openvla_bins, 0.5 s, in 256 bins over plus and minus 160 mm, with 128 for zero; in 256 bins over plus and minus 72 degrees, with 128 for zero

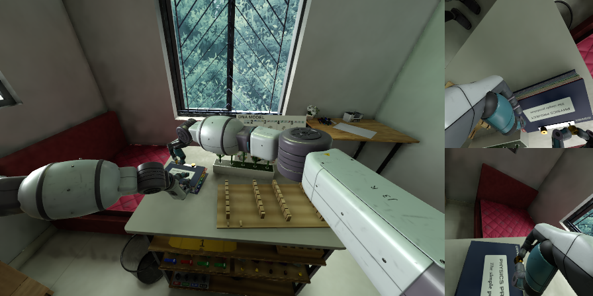R -240 79 814, 1 85 52, -71 -37 61, 4, tips 24 41 133, 27 74 135, 9 56 78. L -167 145 706, 25 -28 93, -19 -95 -24, 1, tips 22 -43 153, 24 -74 156, 9 -54 93. Base. Head 0 32. Camera 573, 0 -85 -53

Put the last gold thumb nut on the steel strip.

126 133 131 128 128 128 0 128 124 130 128 131 130 128 128 128 128 128 128 128 128 128 16 128 128 128 129 129 128 128 128 128 128 128 128 128 128
